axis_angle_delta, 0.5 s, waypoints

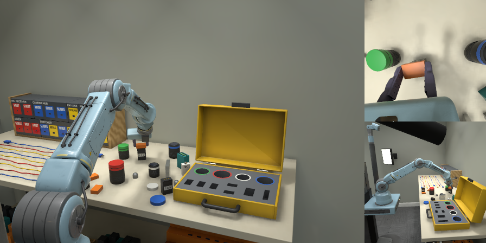R 788 180 78, 44 24 -87, 49 -87 0, 44. Base. Camera -336 -465 544, 89 37 -27, 38 -93 -2

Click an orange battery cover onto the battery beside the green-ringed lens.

position: 0.1 0.0 -1.1; rotation: -0.16 -0.98 0.10 0.1; gripper: 3.5
base: 0.0 0.0 0.0
